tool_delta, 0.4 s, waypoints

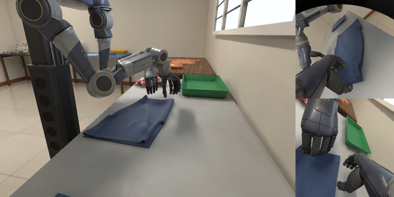R 110 299 885, 4 100 -7, 59 3 81, 54, tips 15 13 124, 21 82 125, 4 83 125, -12 83 122, -28 85 109. L 8 315 997, 10 99 -4, 3 4 100, 57, tips 15 -11 125, 21 -83 125, 4 -83 125, -12 -83 121, -28 -85 110. Base. Camera 386, 0 35 94, 100 1 0

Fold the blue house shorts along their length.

R542565526500499466504t500498500i500502500m500501500r500500500l500500500 L505501512503500510501t500500500i500500500m500500500r500500500l500500500 B500500500
